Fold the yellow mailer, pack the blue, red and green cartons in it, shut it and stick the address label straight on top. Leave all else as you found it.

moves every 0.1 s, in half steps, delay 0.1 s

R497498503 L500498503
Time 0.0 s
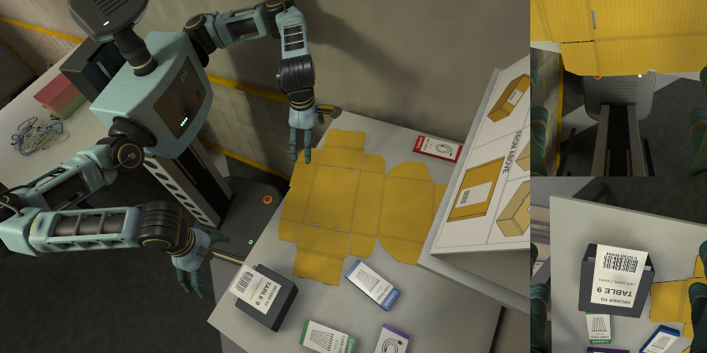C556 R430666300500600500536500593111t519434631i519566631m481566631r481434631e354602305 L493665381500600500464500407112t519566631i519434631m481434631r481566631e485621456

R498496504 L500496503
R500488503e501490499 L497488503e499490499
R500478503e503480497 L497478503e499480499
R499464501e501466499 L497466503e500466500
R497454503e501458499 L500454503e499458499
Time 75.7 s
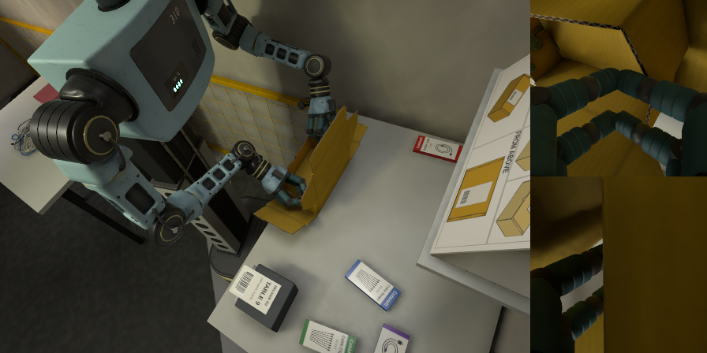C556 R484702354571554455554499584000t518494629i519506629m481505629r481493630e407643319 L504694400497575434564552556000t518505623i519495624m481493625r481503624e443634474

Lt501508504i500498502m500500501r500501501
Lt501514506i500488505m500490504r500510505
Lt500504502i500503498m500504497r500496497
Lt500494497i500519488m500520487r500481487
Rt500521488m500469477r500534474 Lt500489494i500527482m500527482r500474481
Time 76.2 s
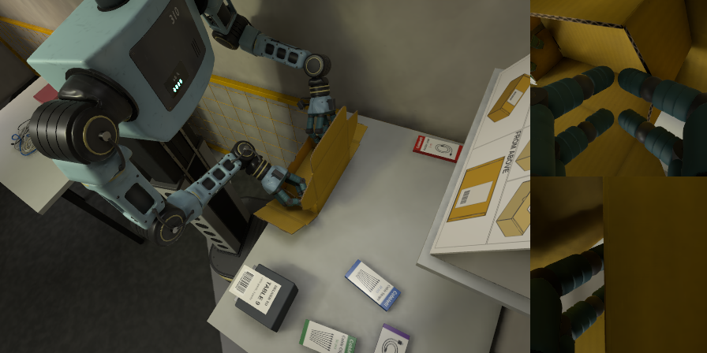C556 R484702354571554455554499584000t518494629i519506629m481505629r481493630e407643319 L504694400497575434564552556002t518507624i519489628m481489627r481508626e443634475

Li500521486m500522486r500479485
Lt500495498i500516490m500517489r500483489
L499506498503500507500t500501501i500507496m500509495r500491495
L505508496509500518500t500507504i500498501m500500501r500500501
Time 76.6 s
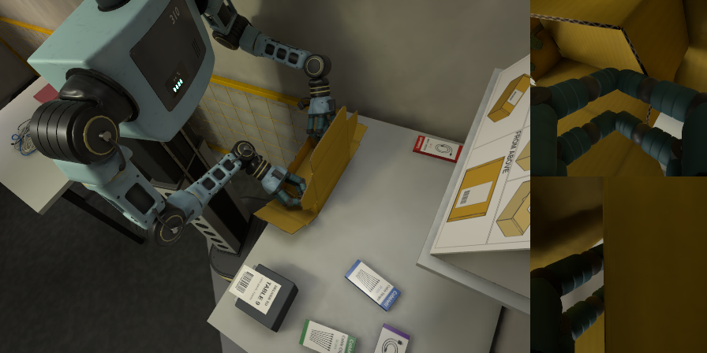C556 R484702354571554455554499584000t518494629i519506629m481505629r481493630e407643319 L504694399497575434564552556000t518505623i519495625m481493624r481503624e443634474

L509510494518500529500t500513506i500489505m500491505r500509505
L512514493524500538500t500506503i500501499m500503499r500498499
L516518492527500541500t500497498i500517489m500517488r500484488
L514520492527500541500t500491495i500526482m500526482r500475481
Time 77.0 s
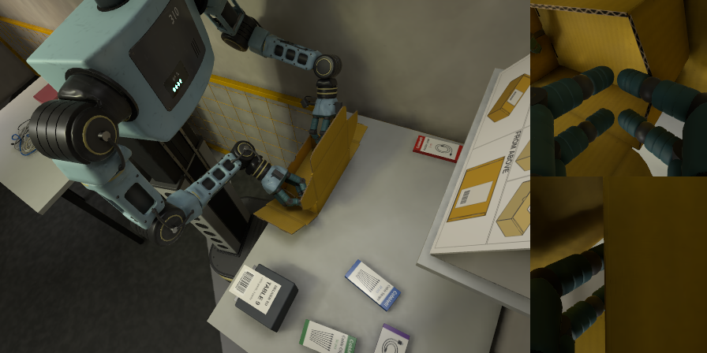C556 R484702354571554455554499584000t518494629i519506629m481505629r481493630e407643319 L506695399484580442555556562000t518507624i519491627m481491626r481506626e450636472

Rt500511494i500483490m500483490r500519489 L510514494521500532500i500520486m500521485r500479484
Rt500499500i500499500m500501500r500501500 Lt500498499i500511493m500513492r500487492
Rt500498500i500502500m500502500r500498500 Lt501496500i500512494m500515492r500487493
Rt500496500i500504500m500504500r500496500 L499504498501500502500t501490496i500520488m500523486r500480487
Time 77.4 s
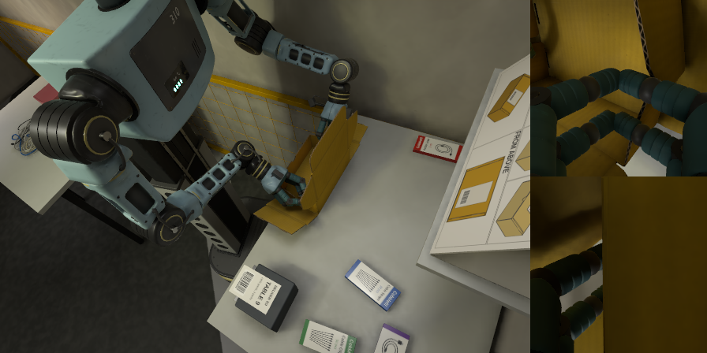C556 R484702354571554455554499584000t518492630i519508630m481507630r481491631e407643319 L507697398470582451545557568000t518506623i519495624m481492625r481502623e461637465

Rt500490500i500511500m500511500r500490500 Lm500524486r500479487
Rt500488501i500513501m500513501r500487500 Lt500489495i500521487m500525485r500478487
Rt500491501i500510501r500491500 Li500522486m500526485
Ri500505501 Lt500488495m500527484r500478486
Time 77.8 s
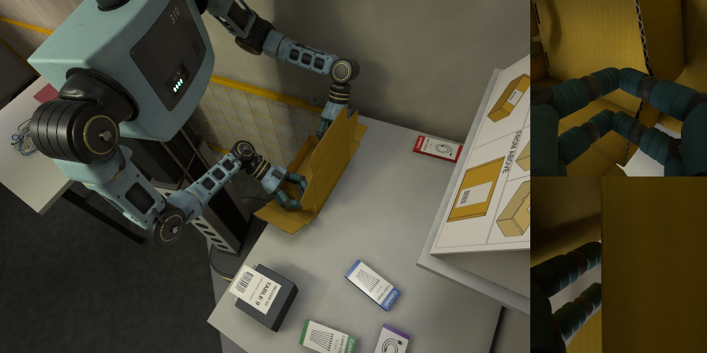C556 R483702354571554455554500584020t518482630i519518631m481517630r481481631e407643319 L507697398469582451545557568000t519505624i519495625m481491626r481501624e461637465

Rr500499500 Li500523486m500528483
Li500523485r500478485
Lt500488494m500529482
Li500524484r500478485
Lt500487494
Lm500530481r500477485
